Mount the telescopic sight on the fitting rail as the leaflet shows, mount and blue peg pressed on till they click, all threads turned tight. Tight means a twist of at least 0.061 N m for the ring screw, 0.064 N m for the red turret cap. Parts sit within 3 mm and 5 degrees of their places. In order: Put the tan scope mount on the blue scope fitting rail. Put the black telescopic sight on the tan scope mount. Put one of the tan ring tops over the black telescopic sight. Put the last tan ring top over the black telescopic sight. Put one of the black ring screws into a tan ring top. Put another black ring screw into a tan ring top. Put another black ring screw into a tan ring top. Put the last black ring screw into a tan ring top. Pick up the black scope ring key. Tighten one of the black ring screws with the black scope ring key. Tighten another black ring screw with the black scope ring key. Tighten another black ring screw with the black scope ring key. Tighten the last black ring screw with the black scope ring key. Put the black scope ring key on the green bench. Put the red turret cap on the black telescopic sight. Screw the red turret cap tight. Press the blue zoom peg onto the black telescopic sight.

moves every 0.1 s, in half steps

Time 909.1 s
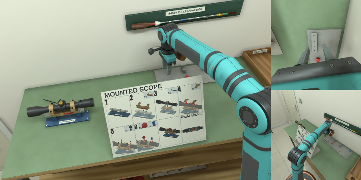C545 R531703482499600500465500594043

R657534531501484498500
R639528528501486498500
R618524524501488498500
R586518518501490498500
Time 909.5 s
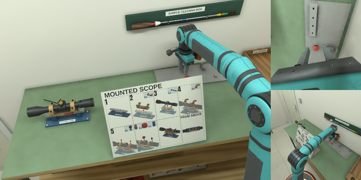C545 R553708487499600500458500591043

R559510511
R535504505
hold
hold
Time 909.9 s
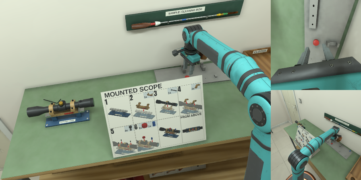C545 R559709488500600500456500590043

hold
hold
hold
hold
R499498497
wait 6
R500508500
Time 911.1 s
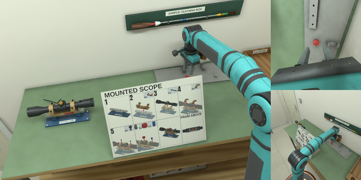C545 R559710488500600500456500590043

R500520500
R500540500
R501552498
R501554498
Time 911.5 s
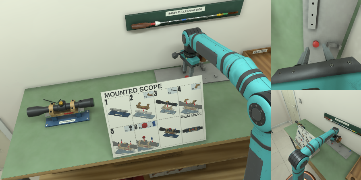C545 R558715488500600500456500590043

R501548498
R501534498
R501522498502498501500
hold
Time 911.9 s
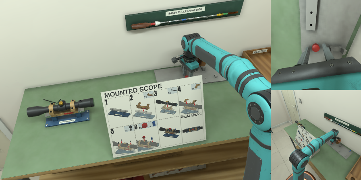C545 R558722488500600500456500590043

hold
hold
hold
R501498498500500500495
hold
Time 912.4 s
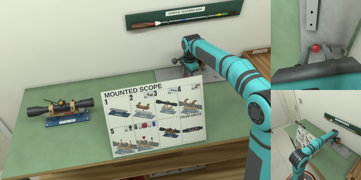C545 R559722488500600500456500590042

hold
R500498500500502500495
hold
R501498498500500500495
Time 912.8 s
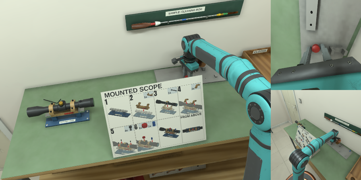C545 R558722488500600500456500590033

hold
R501496498500500500495
hold
R501496498500500500495
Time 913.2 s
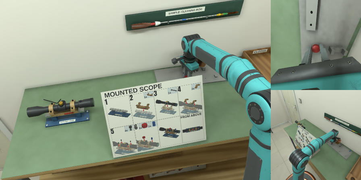C545 R558722488500600500456500590025

R501498498
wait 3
R501494498
R501488498
R499478497
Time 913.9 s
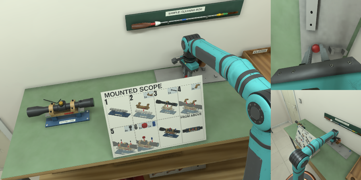C545 R558722488500600500456500590025

R494470495
R478458489
R460450482
R434444472
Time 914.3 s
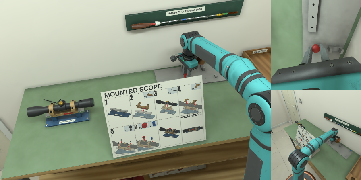C545 R557718487500600500456500590025

R409440462
R385440453
R369438445
R357438441
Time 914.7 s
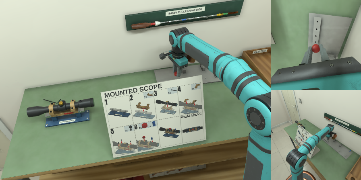C545 R540707481500600500456500590025

R353438437
R350438438
R351438436
R350438438
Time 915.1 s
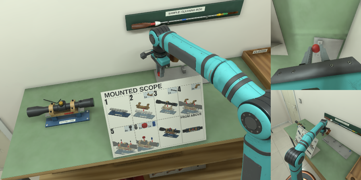C545 R516698471501600500456500590025

R350438438
R350440438
R352440438
R353438437499498502500
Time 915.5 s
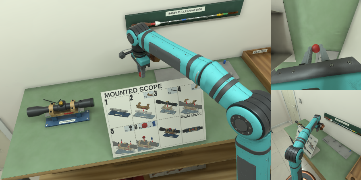C545 R492689462501600500456500590025

R356440438499494502500
R364446442499484502500
R375454446499470502500
R391462454499448502500
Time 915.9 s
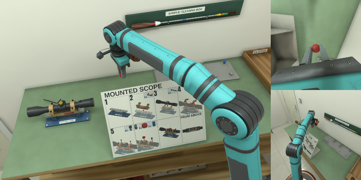C545 R470680453500600500450500586025

R404472458499428502500
R420480465499408502500
R429488469499396502500
R438490470500386503500
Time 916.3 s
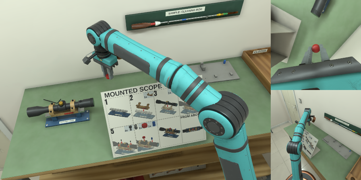C545 R456677447500600500417500556025

R440492473499382503500
R442492474501380502500
R441492475500380500500
R443494474500380500500
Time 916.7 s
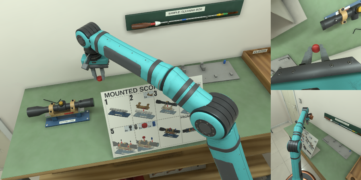C545 R446676443500600500400500494025

R441494473500380500500
R443492473500380502500
R441494474499380502500
R441492473499378502500
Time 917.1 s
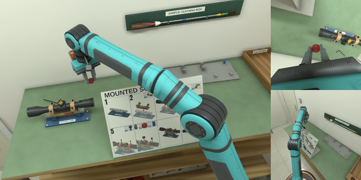C545 R436675439500600500424500434025

R441494473500378500500
R443492475500378500500
R441492474500380500500
R442494475500380500500
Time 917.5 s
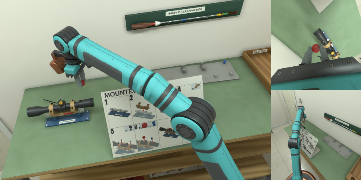C545 R426675435500600500481500402025

R442494474498380500500
R441494473498380500500
R441492473500380500500
R443494474500380500500
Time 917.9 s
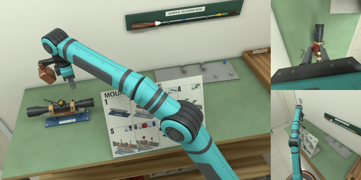C545 R417674432501600500545499411025

R442492473500378500500
R443494473500380500500
R442496475500382500500
R447506476500392500500
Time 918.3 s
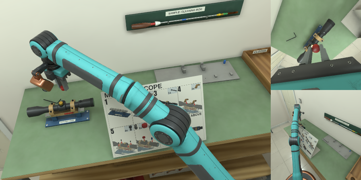C545 R407674428501600500590500457025

R454514478500404500500
R466522483500424500500
R476526488500444500500
R485526491500464500500
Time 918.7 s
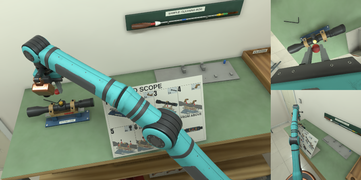C545 R401677425501600501600499502025

R494524494
R498516496
hold
hold
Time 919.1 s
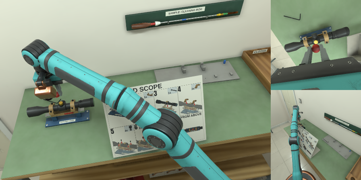C545 R399681424501600501599499510025

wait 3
R504496498
hold
R506494499
hold
hold
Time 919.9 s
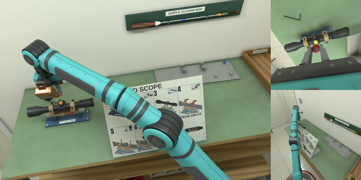C545 R400680425501600501599499510025

hold
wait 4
R502508498
R502522498
R500542498
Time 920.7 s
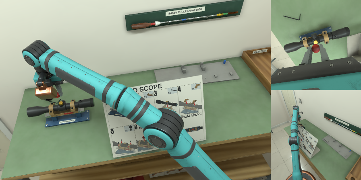C545 R400682425500600501599499510025

R500558498
R500560498
R502554498
R504536496
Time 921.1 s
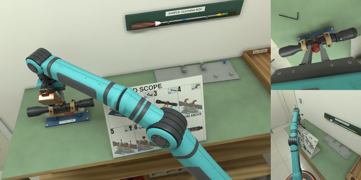C545 R399691425501600501599499510025

R504522496
R502510498
R502504498
hold
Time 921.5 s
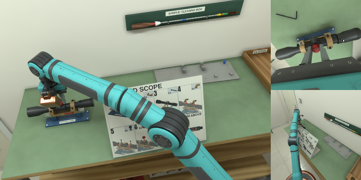C545 R399694424500600501599499510025

hold
R502498496500534500504
R503498494500570500500
R502498494500608502500
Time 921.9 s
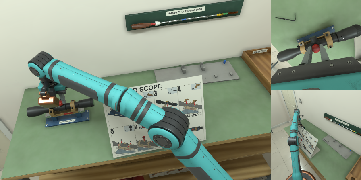C545 R399694424500600501600499503025

R502498496500630502500
R501498496498644502500
R501498497499650503500
R502498496499650503500
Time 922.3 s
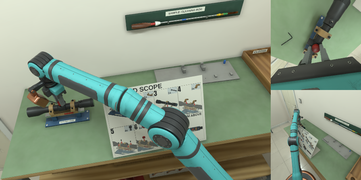C545 R400694424501600500571500430025

R503498497501652501500
R501498498500652500500
R501498498500652500500
R502498498500652500500
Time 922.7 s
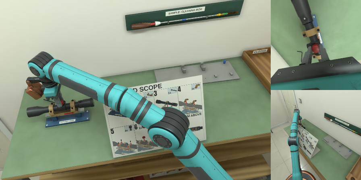C545 R400694424501600500497500400025

R502498498502652502500
R501498498502652501500
R501496497501652502500
R502496499500652500500
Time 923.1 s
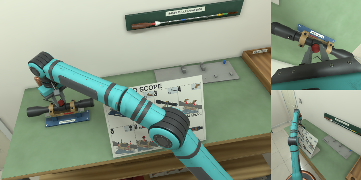C545 R400694424500600500424500435025

R501498498500652500500
R501498498500652500500
R502498499500652500500
R502498498500652500500
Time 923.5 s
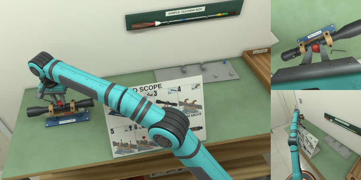C545 R399694424500600500401500512025

R502498498500652500500
R502498499500652500500
R502498499500652500500
R501498499500650500500
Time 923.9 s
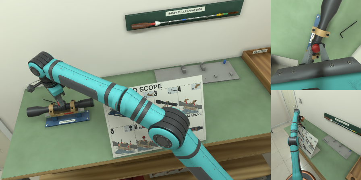C545 R399695424500600500442500582025

R503498500502640501500
R503498499502624501500
R502496498502586500500
R502496498500548500510
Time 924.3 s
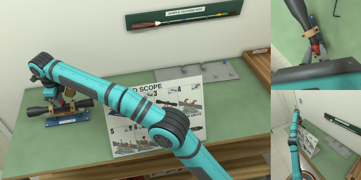C545 R399695424500600500503500600025

hold
hold
hold
R504496497500494500500
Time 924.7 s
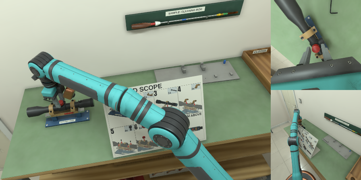C545 R399695424500600500516500599035

R504496497500468500500
R504498497500434500500
R502496498500398500500
R502496498500372500500
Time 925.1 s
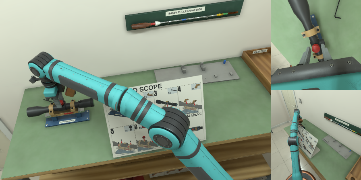C545 R399695424500600500489500599035

R502496498500358500500
R502498499500352500500
R503496499500350500500
R503496500500350503500
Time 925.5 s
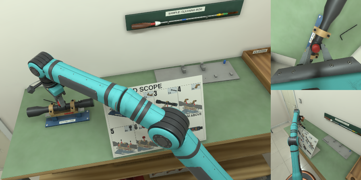C545 R399695424501600500422501562035

R502496499500350503500
R504496498501350502500
R503496497500348500500
R502498498500348500500
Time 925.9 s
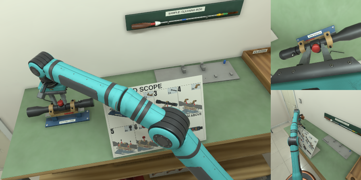C545 R399695424500600500401500485035

R502496498500348500500
R503498499500350500500
R504496498499350502500
R503496497499350501500
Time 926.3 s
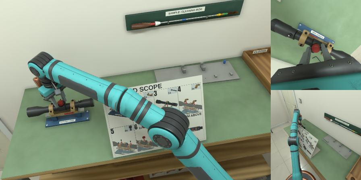C545 R399695424501600500444500417035

R502496499500350500500
R502496499501348502500
R502496498500348500500
R502496498500348500500
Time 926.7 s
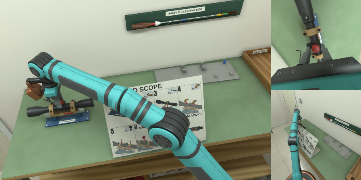C545 R399695424500600500523500403035

R502496499500350500500
R503498499500350500500
R503496500500350500500
R503496497500352500500
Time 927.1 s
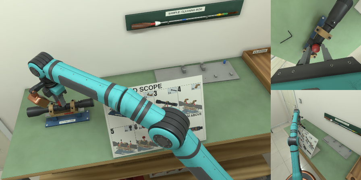C545 R399695424500600500587500451035

R503496498500362500500
R503496497500382500500
R502496498500418500500
R502498498500456500493
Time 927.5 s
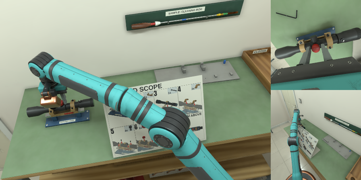C545 R400694424500600500599500516035

hold
R502498498500494500493
R502496499
R502496499500500500493
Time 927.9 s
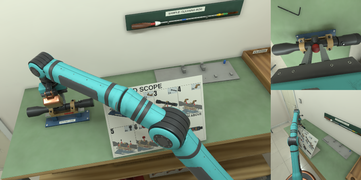C545 R399695424500600500597500524025

hold
hold
R502496499500500500504
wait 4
R502496499500532500500
R502496499500566500500
R502496498500604500500
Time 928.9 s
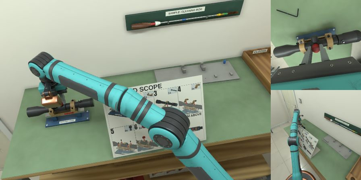C545 R399695424500600500599500511025

R502496498500628500500
R502496498500642500500
R504496499500648500500
R504496498500650500500
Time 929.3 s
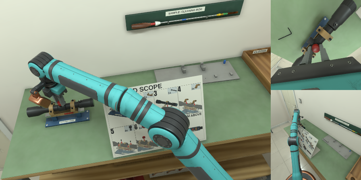C545 R399695424500600500582500442025

R503496498500650500500
R503496497500650500500
R504496498500650500500
R503496499502652501500
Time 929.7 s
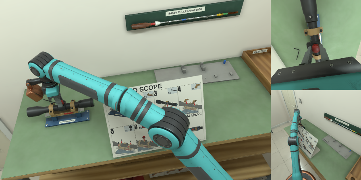C545 R399695424500600499514499401025

R502496498502652500500
R502496498500652500500
R503496497500650500500
R504496498500650500500
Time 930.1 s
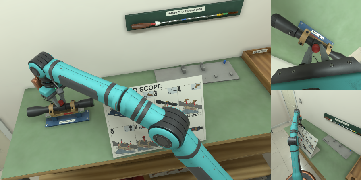C545 R399695424500600500436500423025

R503496497500650500500
R502496497500652500500
R502496496500652500500
R502496499500652500500
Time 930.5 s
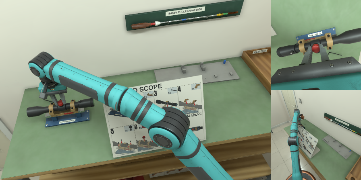C545 R399695424500600500400500495025

R502496498500650500500
R502496498500650500500
R501496497500650500500
R502496499500652500500
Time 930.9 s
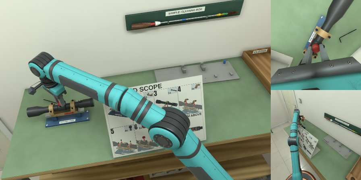C545 R400695424500600500428500570025

R501496499500650500500
R501496498500638500500
R503496499500618500500
R502496498500580500500
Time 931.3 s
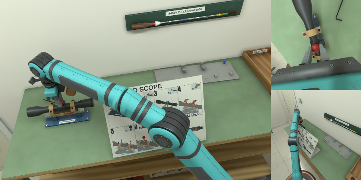C545 R399695424500600500497500600025

R502496498500544500510
hold
hold
hold
